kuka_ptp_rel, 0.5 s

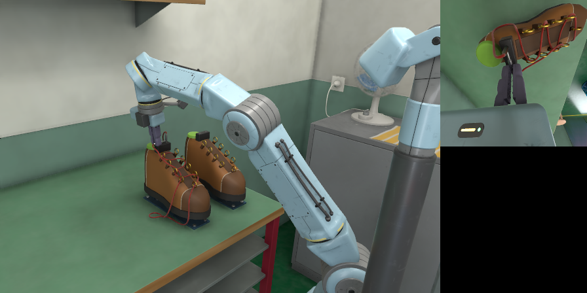R joints -33 33 -33 57 -32 117 -125, 597 130 204, 0 -17 -99, -100 -2 0, 5. Torso joints 340. Base. Camera -193 708 563, 64 -68 -36, -71 -70 5

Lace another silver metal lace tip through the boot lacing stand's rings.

PTP_REL {A1 0.04, A2 -0.05, A3 0.10, A4 0.08, A5 0.09, A6 -0.09, A7 0.02}
GRIP(19.5)
